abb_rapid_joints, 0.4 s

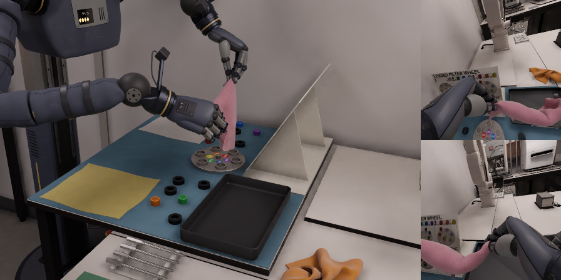R joints 38 39 -46 100 55 -36 55, 600 -70 246, 7 76 -65, 99 1 12, 0, tips 14 44 125, 22 53 126, 4 50 125, -13 47 122, -28 49 109. L joints 106 33 -113 120 54 -78 136, 532 97 304, 18 -28 -94, -82 -58 1, 0, tips 14 -41 126, 22 -53 126, 4 -47 126, -13 -47 121, -28 -49 109. Torso joints 770. Base. Camera 1152 -938 670, -50 76 -41, 83 56 2
T_ROB_R: MoveAbsJ [38.2,39.2,-46.4,99.6,55.3,-36.2,55.0], vmax, fine, tool0;
T_ROB_R: g_MoveTo 0.0;
T_ROB_R: Set_thumb [14.1,43.7,125.2];
T_ROB_R: Set_index [21.5,53.1,126.5];
T_ROB_R: Set_middle [3.6,50.2,125.4];
T_ROB_R: Set_ring [-12.6,47.2,122.0];
T_ROB_R: Set_little [-28.0,49.2,109.0];
T_ROB_L: MoveAbsJ [106.5,33.4,-113.0,119.8,54.2,-78.4,135.7], vmax, fine, tool0;
T_ROB_L: g_MoveTo 0.0;
T_ROB_L: Set_thumb [14.1,-41.1,125.9];
T_ROB_L: Set_index [21.7,-52.8,126.4];
T_ROB_L: Set_middle [3.6,-47.0,125.6];
T_ROB_L: Set_ring [-12.6,-47.3,121.2];
T_ROB_L: Set_little [-27.9,-48.5,108.8];
Set_torso [770.1];
Set_base [0.0,0.0,0.0];

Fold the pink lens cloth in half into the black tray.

T_ROB_R: MoveAbsJ [43.1,39.4,-46.8,103.9,48.0,-46.3,58.0], vmax, fine, tool0;
T_ROB_R: Set_thumb [16.1,58.6,120.2];
T_ROB_R: Set_index [20.0,43.8,122.9];
T_ROB_R: Set_middle [4.1,47.3,124.1];
T_ROB_R: Set_ring [-12.6,47.1,122.0];
T_ROB_R: Set_little [-27.9,49.2,109.0];
T_ROB_L: MoveAbsJ [102.4,40.0,-114.1,122.0,44.3,-67.4,133.7], vmax, fine, tool0;
T_ROB_L: Set_thumb [15.6,-56.9,121.1];
T_ROB_L: Set_index [20.1,-40.6,122.4];
T_ROB_L: Set_middle [3.9,-44.4,124.3];
T_ROB_L: Set_ring [-12.5,-47.5,121.6];
T_ROB_L: Set_little [-27.8,-48.4,108.7];
Set_base [0.1,0.0,0.0];
